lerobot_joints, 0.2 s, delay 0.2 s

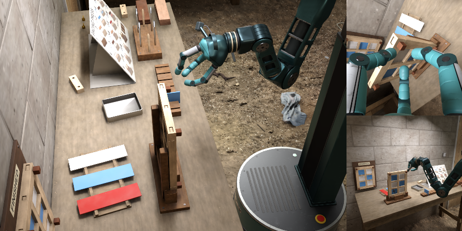R joints -35 19 131 -34 -67 -164, 548 191 1147, 74 5 -67, -67 -5 -74, 30, tips 0 -24 153, 20 12 152, -20 12 153. Torso joints 713. Base. Camera 662 1165 1926, -6 -72 -70, -100 9 -2
{"j1.pos": -35.0, "j2.pos": 19.5, "j3.pos": 131.2, "j4.pos": -33.7, "j5.pos": -67.1, "j6.pos": -164.3, "grip.pos": 20, "thumb_x.pos": 0.0, "thumb_y.pos": -23.9, "thumb_z.pos": 152.6, "index_x.pos": 19.9, "index_y.pos": 11.5, "index_z.pos": 152.3, "middle_x.pos": -20.3, "middle_y.pos": 11.7, "middle_z.pos": 152.7, "t1.pos": 713.3, "forward.pos": 0.0, "left.pos": 0.0, "turn_left.pos": 0.0}

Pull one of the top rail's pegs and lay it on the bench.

{"j1.pos": -33.8, "j2.pos": 21.7, "j3.pos": 126.9, "j4.pos": -33.4, "j5.pos": -65.0, "j6.pos": -163.3, "grip.pos": 21, "thumb_x.pos": 0.0, "thumb_y.pos": -23.9, "thumb_z.pos": 152.9, "index_x.pos": 20.3, "index_y.pos": 11.5, "index_z.pos": 152.4, "middle_x.pos": -21.0, "middle_y.pos": 12.4, "middle_z.pos": 152.4, "t1.pos": 713.3, "forward.pos": 0.0, "left.pos": 0.0, "turn_left.pos": 0.0}
